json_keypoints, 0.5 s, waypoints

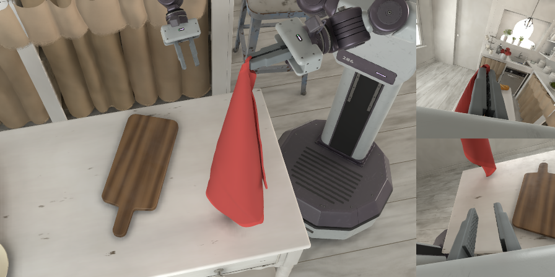R 389 -440 998, 54 70 -47, 79 -62 0, 29. L 598 -148 1413, 82 -57 -3, -57 -82 0, 2. Camera 1166 153 2175, -43 -30 -85, -55 83 -1
{"right": {"points": [323.7, -523.3, 1054.2, 369.3, -424.5, 998.0, 408.3, -454.9, 997.9]}, "left": {"points": [499.6, -79.2, 1417.1, 591.5, -157.0, 1413.4, 604.3, -138.8, 1413.4]}}

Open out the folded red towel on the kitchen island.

{"right": {"points": [323.5, -523.4, 1054.2, 369.2, -424.5, 998.0, 408.2, -455.0, 998.0]}, "left": {"points": [499.5, -79.3, 1417.0, 592.1, -156.2, 1413.4, 603.5, -139.8, 1413.4]}}
